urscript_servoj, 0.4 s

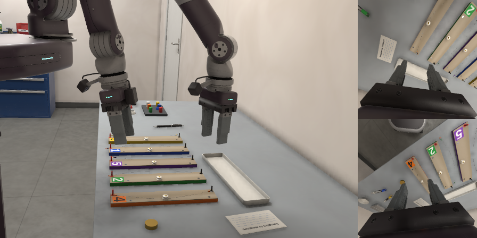R joints -46 44 18 102 132 -8 -102, 369 93 997, 20 5 -98, -26 97 0, 53. L joints 4 57 16 67 0 40 52, 559 226 997, 1 0 -100, -83 55 -1, 53. Torso joints 885. Camera 793 -583 1286, -37 88 -29, 91 40 7
servoj([-0.7992, 0.7640, 0.3160, 1.7792, 2.3065, -0.1453, -1.7823]) # right
rq_move(111) # right
servoj([0.0732, 0.9982, 0.2768, 1.1672, 0.0009, 0.6896, 0.9120]) # left
rq_move(111) # left
set_torso([0.885])

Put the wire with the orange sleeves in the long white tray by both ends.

servoj([-0.7981, 0.7718, 0.3022, 1.7911, 2.2714, -0.1412, -1.7486]) # right
servoj([0.0731, 1.0028, 0.2665, 1.1769, 0.0006, 0.6849, 0.9125]) # left
set_torso([0.840])
